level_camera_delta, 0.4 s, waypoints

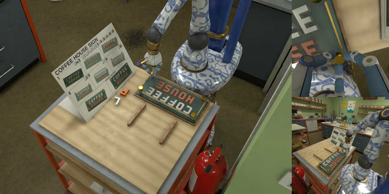R 47 1141 1064, 0 100 -2, -15 2 99, 19, tips 0 -19 147, 13 8 146, -18 7 146. Base. Camera 1209, 1 79 62, 100 -1 0

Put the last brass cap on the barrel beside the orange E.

R500500499500501500481t501516493i486493492m516493492 B500500500
